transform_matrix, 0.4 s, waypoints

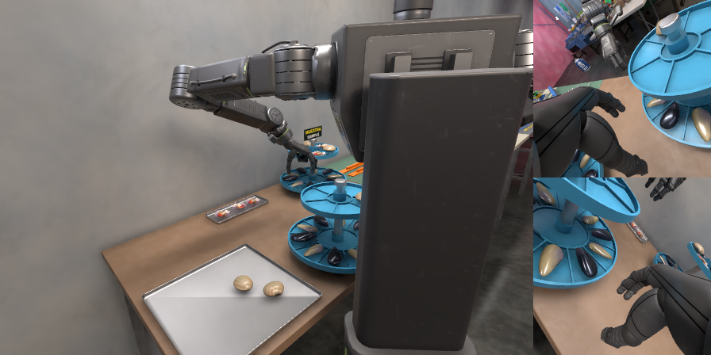R 352 -118 132, 0 0 -100, 43 90 0, 49, tips 13 9 104, 20 70 105, 5 70 105, -8 34 55, -18 33 50. L 397 190 224, 0 -1 -100, -7 100 -1, 69, tips 12 2 105, 20 -80 105, 5 -80 105, -8 -34 55, -18 -33 50. Base. Camera -565 217 566, 93 9 -35, 8 -100 -5
right matrix: -0.904 0.427 0.003 0.352 0.427 0.904 0.000 -0.118 -0.002 0.001 -1.000 0.132; gripper: 0.049; thumb: 0.013 0.009 0.104; index: 0.020 0.070 0.105; middle: 0.005 0.070 0.105; ring: -0.008 0.034 0.055; little: -0.018 0.033 0.050
left matrix: -0.998 -0.069 -0.005 0.397 -0.069 0.997 -0.015 0.190 0.006 -0.014 -1.000 0.224; gripper: 0.069; thumb: 0.012 0.002 0.105; index: 0.020 -0.080 0.105; middle: 0.005 -0.080 0.105; ring: -0.008 -0.034 0.055; little: -0.018 -0.033 0.050
base: 0.000 0.000 0.000

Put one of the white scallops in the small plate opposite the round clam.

right matrix: -0.904 0.427 0.003 0.352 0.427 0.904 0.002 -0.118 -0.002 0.003 -1.000 0.132
left matrix: -0.809 -0.587 0.012 0.477 -0.587 0.809 -0.015 0.271 -0.001 -0.019 -1.000 0.168; thumb: 0.012 0.001 0.105; middle: 0.005 -0.081 0.105; ring: -0.009 -0.034 0.055
